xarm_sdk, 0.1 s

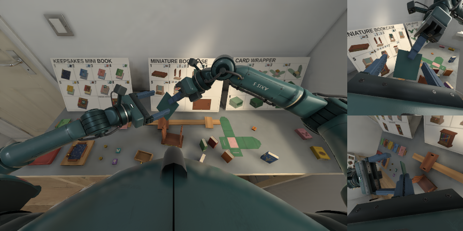R 445 6 228, 8 71 -70, 62 -59 -53, 2. L 429 56 237, 62 -75 -21, -78 -59 -20, 93. Base. Head 0 50. Camera 106 0 540, 65 0 -76, 0 -100 0
right.set_servo_cartesian([444.8, 5.9, 228.5, -143.0, -28.9, 26.4])
right.set_gripper_position(16)
left.set_servo_cartesian([429.1, 56.3, 236.8, -137.5, -73.1, -94.3])
left.set_gripper_position(716)
base.move(0.0, 0.0, 0.0)
head.move(0.0, 49.7)

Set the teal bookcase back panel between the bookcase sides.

right.set_servo_cartesian([439.7, 2.6, 224.3, -150.4, -29.4, 36.4])
right.set_gripper_position(0)
left.set_servo_cartesian([447.8, 81.6, 241.3, -154.7, -70.1, -73.5])
